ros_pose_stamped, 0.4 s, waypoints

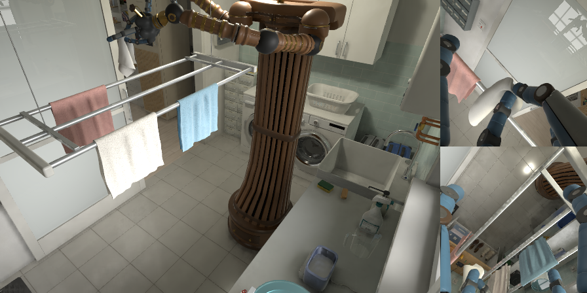R 517 -479 1922, 0 0 -100, 0 100 0, 195, tips 0 -110 179, 109 0 179, 0 109 179, -109 0 179. L 850 -372 1859, 31 -86 -40, 0 -42 91, 0, tips 0 12 181, 116 0 177, 1 -6 180, -116 0 177. Camera 1679 827 2177, -65 -51 -56, -61 79 0
right_pose: {position: {x: 0.5168, y: -0.4792, z: 1.9224}, orientation: {x: 0.000, y: -1.000, z: 0.000, w: 0.001}}
right_gripper: {position: 0.1954}
right_thumb: {thumb_x: 0.0000, thumb_y: -0.1096, thumb_z: 0.1789}
right_index: {index_x: 0.1094, index_y: 0.0000, index_z: 0.1790}
right_middle: {middle_x: 0.0000, middle_y: 0.1094, middle_z: 0.1790}
right_ring: {ring_x: -0.1094, ring_y: 0.0000, ring_z: 0.1790}
left_pose: {position: {x: 0.8498, y: -0.3718, z: 1.8588}, orientation: {x: 0.833, y: 0.085, z: 0.133, w: 0.530}}
left_gripper: {position: 0.0000}
left_thumb: {thumb_x: 0.0000, thumb_y: 0.0118, thumb_z: 0.1806}
left_index: {index_x: 0.1155, index_y: 0.0000, index_z: 0.1770}
left_middle: {middle_x: 0.0014, middle_y: -0.0062, middle_z: 0.1801}
left_ring: {ring_x: -0.1157, ring_y: 0.0000, ring_z: 0.1771}

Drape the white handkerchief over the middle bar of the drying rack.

right_pose: {position: {x: 0.5173, y: -0.4800, z: 1.9219}, orientation: {x: 0.000, y: -1.000, z: 0.000, w: 0.001}}
left_pose: {position: {x: 0.8491, y: -0.3720, z: 1.8584}, orientation: {x: 0.833, y: 0.084, z: 0.133, w: 0.530}}
left_thumb: {thumb_x: 0.0000, thumb_y: -0.0169, thumb_z: 0.1613}
left_index: {index_x: 0.1165, index_y: 0.0000, index_z: 0.1771}
left_middle: {middle_x: -0.0001, middle_y: 0.0310, middle_z: 0.1515}
left_ring: {ring_x: -0.1161, ring_y: 0.0000, ring_z: 0.1763}
